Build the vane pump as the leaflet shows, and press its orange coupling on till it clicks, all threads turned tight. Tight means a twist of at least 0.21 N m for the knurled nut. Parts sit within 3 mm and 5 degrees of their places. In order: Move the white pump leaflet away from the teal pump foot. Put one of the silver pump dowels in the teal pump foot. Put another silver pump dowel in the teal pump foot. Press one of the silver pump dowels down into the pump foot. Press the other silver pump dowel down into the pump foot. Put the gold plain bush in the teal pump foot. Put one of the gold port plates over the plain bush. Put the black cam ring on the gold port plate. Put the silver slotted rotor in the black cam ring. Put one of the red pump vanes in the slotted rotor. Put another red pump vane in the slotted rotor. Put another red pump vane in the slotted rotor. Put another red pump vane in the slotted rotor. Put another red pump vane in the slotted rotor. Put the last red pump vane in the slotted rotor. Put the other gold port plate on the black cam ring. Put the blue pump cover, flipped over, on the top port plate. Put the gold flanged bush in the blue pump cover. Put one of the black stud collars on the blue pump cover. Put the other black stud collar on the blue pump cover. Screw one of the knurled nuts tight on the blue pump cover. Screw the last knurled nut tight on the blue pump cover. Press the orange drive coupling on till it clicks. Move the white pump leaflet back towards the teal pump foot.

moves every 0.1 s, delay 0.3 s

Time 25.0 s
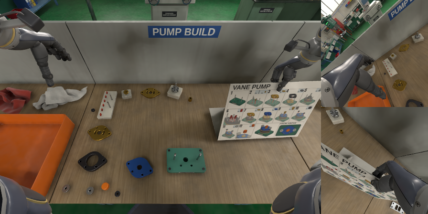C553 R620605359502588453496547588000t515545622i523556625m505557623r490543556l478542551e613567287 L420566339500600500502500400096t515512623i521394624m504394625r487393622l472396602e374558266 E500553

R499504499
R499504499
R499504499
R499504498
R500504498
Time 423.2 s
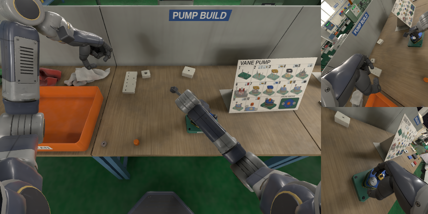C553 R541649354500600499578500563047t515515624i524577625m506578625r490540566l479539559e570619280 L442578360500600500437500422017t517476607i517430608m506456575r490460566l479461559e403585297 E500553

R500489499
R499478499
R494469497501498500500
R485466494500494500500
R467475490500488500500
R452488487500483500500e489494513
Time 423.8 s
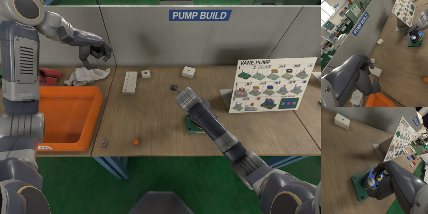C553 R541644354500600499578500563047t515516624i524577625m506578625r490540566l479539559e570618282 L442578360500600500437500422017t517476607i517430608m506456575r490460566l479461559e403585297 E500553

R444500484500480500500e487497510
R442507484500479500500e484499507
R442510484500478501500e482499507
R442510484500478501500e481498508
R442509483500479501500e479496509
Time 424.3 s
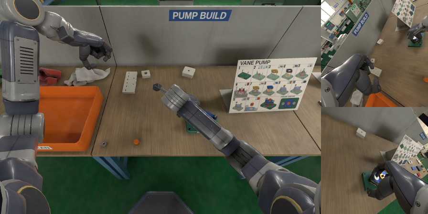C553 R521634348501600500560500580047t515516624i524577625m506578625r490540566l479539559e566615289 L442578360500600500437500422017t517476607i517430608m506456575r490460566l479461559e403585297 E500553

R442509483500479501500e478494509
R442510484500478500500e477493509
R442510484500478500500e475492509
R442509484501479501500e473492509
R442509484501479501500e472490508
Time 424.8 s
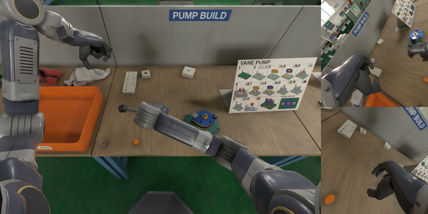C553 R491639340500600500526500596047t515516624i524577625m506578625r490540566l479539559e554613293 L442577360500600500437500422017t517476607i517430608m506456575r490460566l479461559e403585297 E500553

R442509484500478501500e471489507
R443509485500479501500e469488505
R445509486500480501500e469487503
R449508487500481501500e470487500
R459511489500484501500e475490498
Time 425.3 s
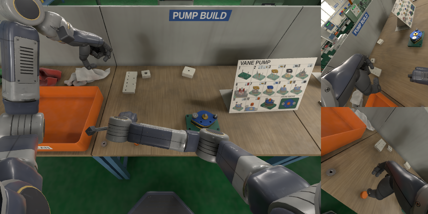C553 R455645330501600500480500598047t515516624i524577625m506578625r490540566l479539559e538607297 L443578360500600500437501422017t517476607i517430608m506456575r490460566l479461559e403585297 E500553

R470514492500488502500e481494496
R483516495500494502500e489498495
R494515499501498501500
R500509500
hold
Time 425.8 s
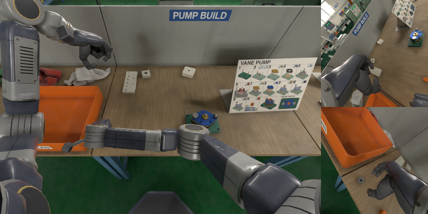C553 R430652323501600500450500587047t515516624i524577625m506578625r490540566l479539559e523601297 L443578360501600500437501422017t517476607i517430608m506456575r490460566l479461559e403585297 E500553

hold
hold
hold
R499509499499500500500t500505500i500498500m500498500
R497518500t502523495i499489498m500489497r500500498l500500499
R496521500t500506500i500497500m500497500r499500500l500499500
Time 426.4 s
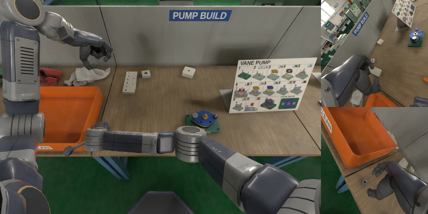C553 R428656322500600501448499586047t515516624i524577625m506578625r490540566l479539559e522602296 L443578360500600500437501422017t517476607i517430608m506456575r490460566l479461559e403585297 E500553

R497520499t502522494i499488498m500489497r500500498l501500499
R499517499t499489502i501504501m500503502r500500501l501500501
R500513499
R502509499t499484503l500500501
Rt500491501
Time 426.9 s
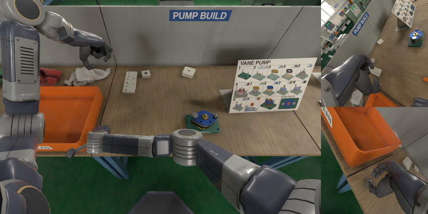C553 R426665322500600500449500586024t516531622i523570624m506570624r490540565l479539559e519603293 L443578360501600500437501422017t517476607i517430608m506456575r490460566l479461559e403585297 E500553

Rt500497500m500501500
Rt500501500
hold
hold
R501498499
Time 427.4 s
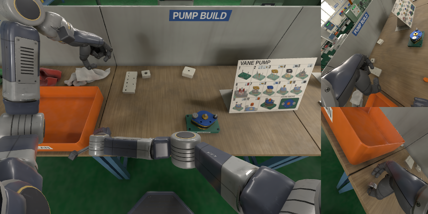C553 R426669322500600500449500586042t515517624i524574625m506574626r490540566l479539560e518603292 L443578360501600500437501422017t517476607i517430608m506456575r490460566l479461559e403585297 E500553

hold
hold
hold
Rt500506500i500495500m500495500
hold
